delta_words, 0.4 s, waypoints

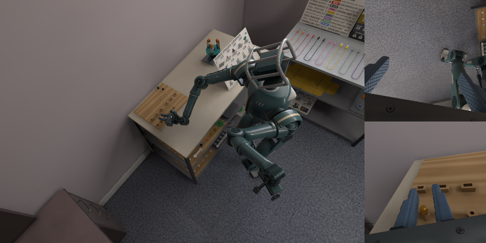R -391 1476 929, -89 22 40, 41 2 91, 23. L 231 1170 290, 0 100 0, -35 0 94, 110. Base. Camera 1548, -13 85 50, 99 15 0

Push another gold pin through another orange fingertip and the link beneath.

R left 9 down 14 near 10 tipaway 1 L right 0 B500500500
